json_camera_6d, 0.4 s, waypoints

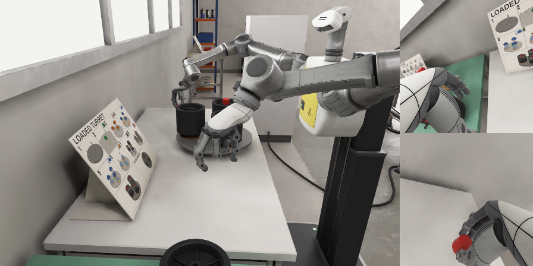R -127 -164 1726, 0 93 38, -71 -26 65, 24, tips 15 29 134, 26 69 135, 7 70 135, -11 45 62. L 46 67 716, 0 93 38, 87 -19 46, 71, tips 12 -8 134, 26 -94 135, 7 -94 136, -11 -44 71. Base. Camera 568, 0 -93 -38
{"right": {"position": [-0.127, -0.164, 1.726], "rotation": [-0.701, 0.269, -0.660, -0.713, -0.263, 0.650], "gripper": 0.024, "thumb": [0.015, 0.029, 0.134], "index": [0.026, 0.069, 0.135], "middle": [0.007, 0.070, 0.135], "ring": [-0.011, 0.045, 0.062]}, "left": {"position": [0.046, 0.067, 0.716], "rotation": [-0.493, -0.326, 0.807, 0.870, -0.187, 0.456], "gripper": 0.071, "thumb": [0.012, -0.008, 0.134], "index": [0.026, -0.094, 0.135], "middle": [0.007, -0.094, 0.136], "ring": [-0.011, -0.044, 0.071]}, "base": [0.000, 0.000, 0.000]}

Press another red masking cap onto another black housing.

{"right": {"position": [-0.102, -0.218, 1.646], "rotation": [-0.624, 0.294, -0.724, -0.782, -0.238, 0.576], "gripper": 0.009, "thumb": [0.018, 0.059, 0.123], "index": [0.023, 0.054, 0.130], "middle": [0.006, 0.054, 0.128], "ring": [-0.011, 0.046, 0.060]}, "left": {"position": [0.047, 0.067, 0.716], "rotation": [-0.493, -0.327, 0.807, 0.870, -0.186, 0.456], "gripper": 0.071, "thumb": [0.011, -0.008, 0.134], "index": [0.026, -0.095, 0.135], "middle": [0.007, -0.094, 0.135], "ring": [-0.011, -0.044, 0.070]}, "base": [0.000, 0.000, 0.000]}
